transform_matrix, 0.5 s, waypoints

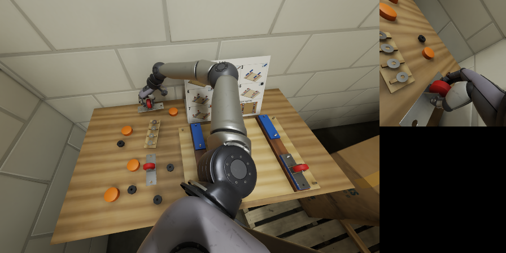R 545 -315 78, 0 0 -100, 65 76 0, 23, tips 13 19 104, 20 55 105, 5 55 105, -8 35 49. Base. Head -54 57. Camera 92 -59 594, 31 -44 -84, -81 -58 0
matrix: -0.756 0.655 0.001 0.545 0.655 0.756 0.001 -0.315 0.000 0.002 -1.000 0.078; gripper: 0.023; thumb: 0.013 0.019 0.104; index: 0.020 0.055 0.105; middle: 0.005 0.055 0.105; ring: -0.008 0.035 0.049
base: 0.000 0.000 0.000
head: -0.948 0.999

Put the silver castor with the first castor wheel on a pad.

matrix: -0.756 0.654 -0.001 0.506 0.654 0.756 0.001 -0.316 0.001 0.001 -1.000 0.185; gripper: 0.008; thumb: 0.014 0.032 0.101; index: 0.019 0.049 0.104; middle: 0.005 0.050 0.103; ring: -0.008 0.035 0.048
head: -0.946 0.999
